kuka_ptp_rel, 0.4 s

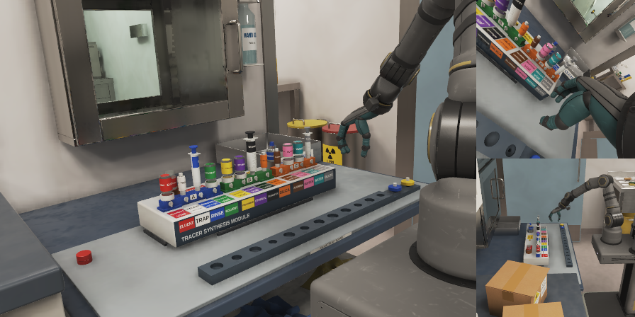R joints 71 23 30 108 30 27 -67, 440 -266 903, 0 0 -100, 100 -5 0, 40, tips 13 13 105, 20 66 105, 5 66 105. Torso joints 500. Base. Camera -151 530 1145, 77 -59 -25, -62 -78 -7

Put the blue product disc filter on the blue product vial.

PTP_REL {A1 9.66, A2 8.96, A3 0.31, A4 -2.01, A5 0.83, A6 0.86, A7 -14.24}
GRIP(40.4)
